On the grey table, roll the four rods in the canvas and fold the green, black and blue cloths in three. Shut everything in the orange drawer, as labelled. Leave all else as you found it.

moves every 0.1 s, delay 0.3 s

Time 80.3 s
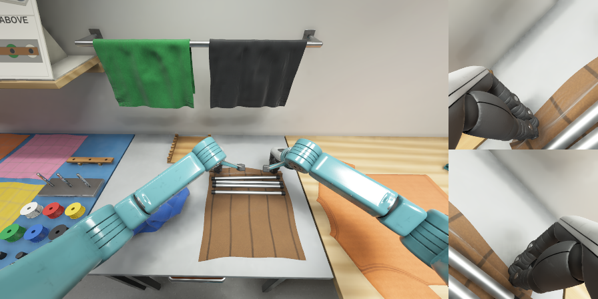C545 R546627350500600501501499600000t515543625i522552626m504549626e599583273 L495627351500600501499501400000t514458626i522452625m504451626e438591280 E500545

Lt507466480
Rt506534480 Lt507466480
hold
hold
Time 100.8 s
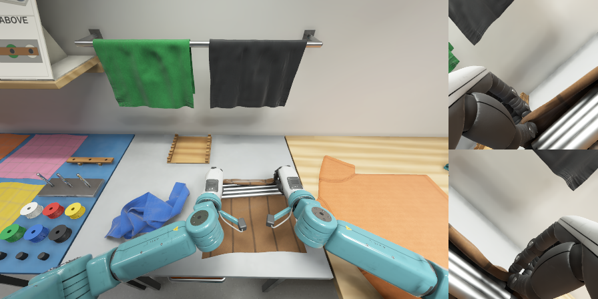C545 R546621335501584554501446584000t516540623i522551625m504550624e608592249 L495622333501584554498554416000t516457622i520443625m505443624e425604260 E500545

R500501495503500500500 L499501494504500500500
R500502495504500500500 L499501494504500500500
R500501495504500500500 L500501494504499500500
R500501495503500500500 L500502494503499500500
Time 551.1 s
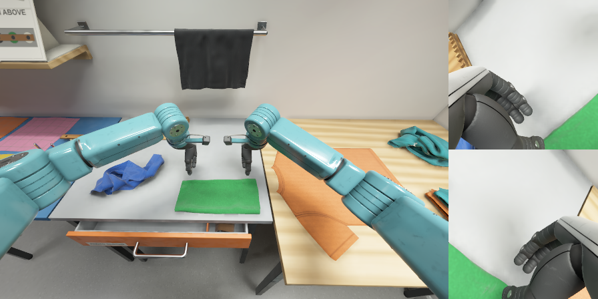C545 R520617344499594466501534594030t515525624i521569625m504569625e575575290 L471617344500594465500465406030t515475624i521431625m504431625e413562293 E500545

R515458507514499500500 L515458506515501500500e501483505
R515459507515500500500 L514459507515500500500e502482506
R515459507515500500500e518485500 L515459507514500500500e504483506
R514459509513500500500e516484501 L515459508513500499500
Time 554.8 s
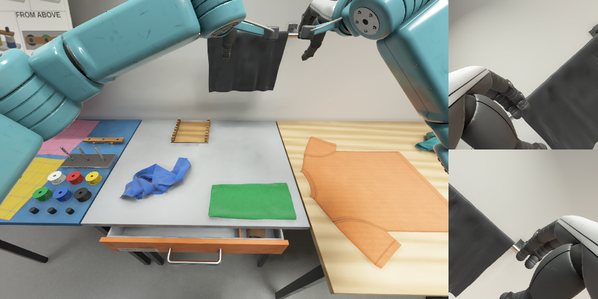C545 R550528371501582558501442582045t515517624i521577625m504577625e598547291 L502528371501581558499558419046t515484624i521423625m504423625e434527302 E500545

B524507500
hold
hold
hold
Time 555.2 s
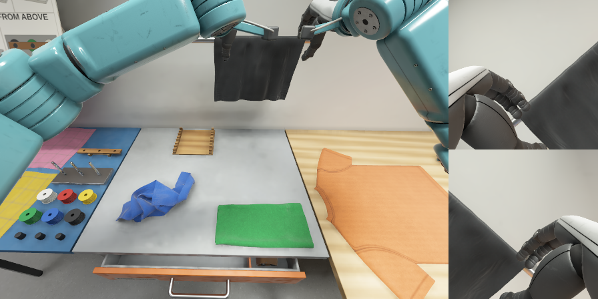C545 R550529370501582557501443582045t515517624i521577625m504577625e599547289 L502529371501582558499558418046t515484624i521423625m504423625e435527300 E500545

hold
hold
hold
hold
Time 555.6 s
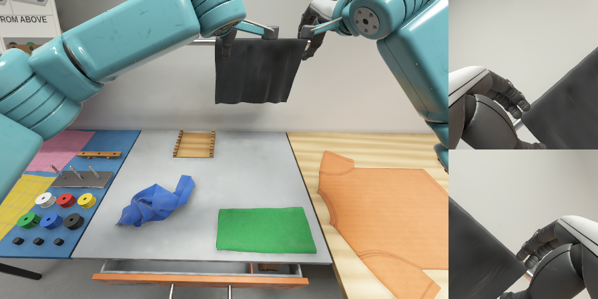C545 R550528371501582558501442582045t515517624i521577625m504577625e598547291 L502528371501582558499558419046t515484624i521423625m504423625e434527301 E500545

R500500506 L500499507
R500500513 L500499514
R500499516 L501499516
R500498515 L501499515
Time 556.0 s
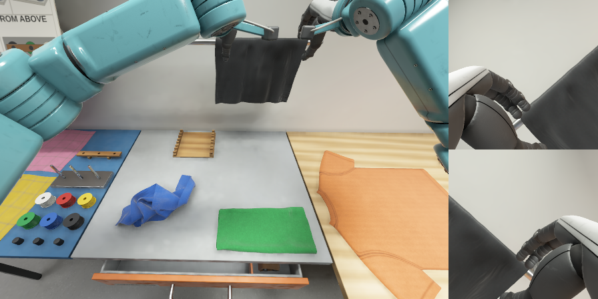C545 R550528370501582557501443582045t515517624i521577625m504577625e599547290 L502529371501582558499558418046t515484624i521423625m504423625e435527301 E500545

R500498515 L501499515
R500500515 L501499516500501500500
R501501515 L500500516
R500501514 L500500514
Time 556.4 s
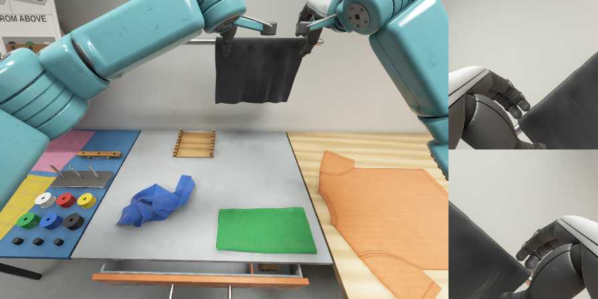C545 R550528376501582557501443582045t515517624i521577625m504577625e596546292 L502528377501582557499558418046t515484624i521423625m504423625e437527301 E500545

R500501513 L500501513
R501502513 L500502513
R500503511 L500504511
R500505509 L500506508
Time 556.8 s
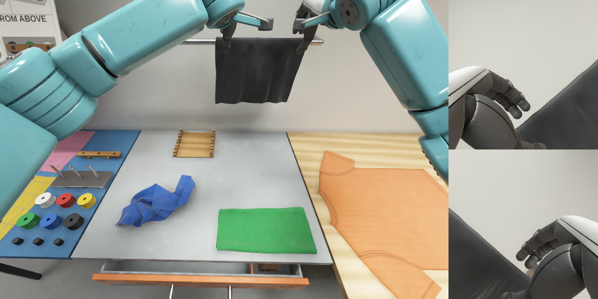C545 R550528383501582557501443582045t515517624i521577625m504577625e593545293 L502528384501582557499557418046t515484624i521423625m504423625e441527301 E500545

R500507505 L500508505
R500509503 L500509503
R500510502 L500510502
R500511501 L500511501
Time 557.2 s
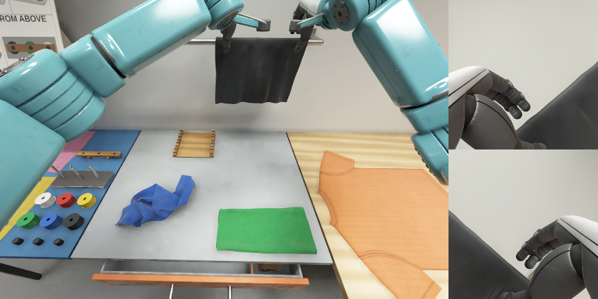C545 R550530388501582557501443582045t515517624i521577625m504577625e590545295 L502530388501582557498557418046t515484624i521423625m504423625e444527301 E500545

R500507500 L500507501
L500502500
hold
hold
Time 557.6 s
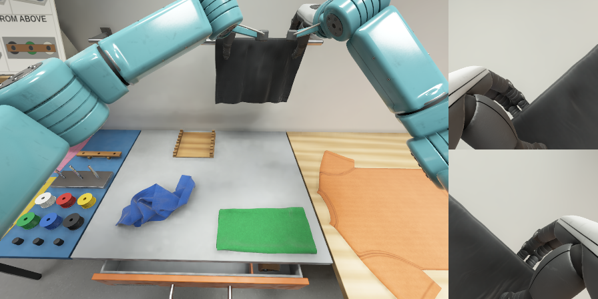C545 R550534389501582557501443582045t515517624i521577625m504577625e591548294 L502534389501582557499557418046t515484624i521423625m504423625e443530301 E500545

R500501500
hold
hold
hold
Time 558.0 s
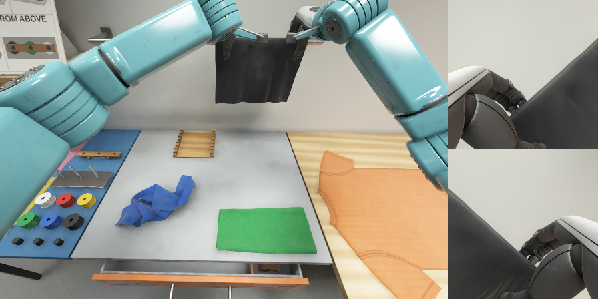C545 R550534389501582557501443582045t515517624i521577625m504577625e591548294 L502535389501582558499558418046t515484624i521423625m504423625e443530301 E500545

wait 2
R500500499 L501500499
L501500498
R500500498500501500500 L500500498
L499500498e497496500
R500500498
L500499499
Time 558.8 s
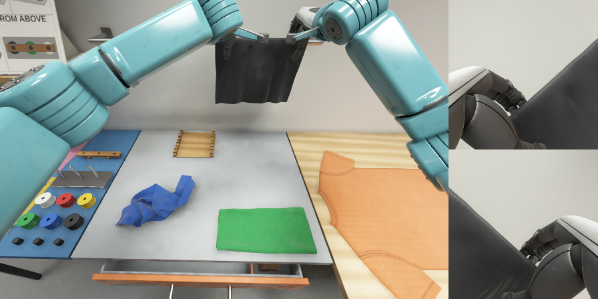C545 R550535388501582557501443582045t515517624i521577625m504577625e591548294 L503534389501582558498558418046t515484624i521423625m504423625e443530301 E500545

R500500498 L501500498
L500500498
R500500499
R500500498 L500500499
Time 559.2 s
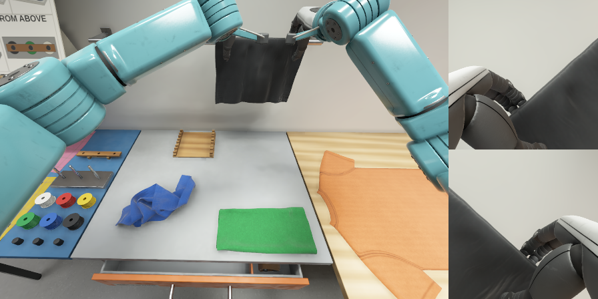C545 R550534388501582557501443582045t515517624i521577625m504577625e591548294 L502534388501582558499558418046t515484624i521423625m504423625e442529301 E500545

L500500498
R500500498500500501500 L500500498
L500500498
R500500499
